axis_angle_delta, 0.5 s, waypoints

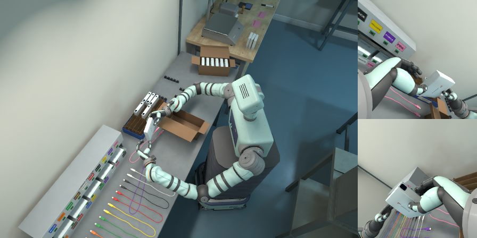R 577 -66 234, 29 96 4, 95 -28 -14, 18, tips 12 23 104, 20 53 106, 5 54 104. L 608 63 240, -25 -97 -4, -95 24 18, 28, tips 13 -20 104, 20 -60 105, 5 -60 105. Base. Camera 492 697 1348, -6 -58 -81, -100 5 3

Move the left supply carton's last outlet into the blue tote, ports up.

right position: -1.9 -11.3 2.0; rotation: -0.96 0.25 -0.12 34.8; gripper: 0.3; thumb: 0.2 1.6 -0.6; index: -0.1 -1.0 -0.3; middle: 0.0 -0.6 -0.2
left position: -5.9 11.1 -0.7; rotation: 0.95 -0.31 -0.06 33.7; gripper: 2.8; thumb: 0.0 0.0 0.0; index: 0.1 0.0 0.0; middle: 0.1 0.0 0.0
